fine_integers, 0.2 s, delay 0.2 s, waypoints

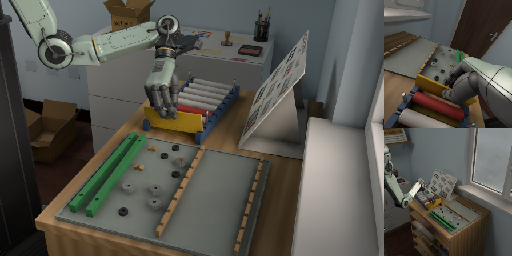R 519 205 81, 29 -1 -96, 12 -99 5, 1, tips 19 44 148, 31 63 150, 8 65 150, -13 52 68. Base. Camera 1153 -718 668, -45 74 -49, 84 54 4
51865,20495,8149,30732,1959,4524,69,1871,4423,14803,3076,6326,14976,790,6478,14967,-1344,5203,6764,0,0,0

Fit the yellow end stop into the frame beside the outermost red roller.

52018,20393,7826,30701,1826,4294,0,1997,6127,14204,2880,5428,14624,721,5798,14548,-1343,5212,6766,0,-2,9
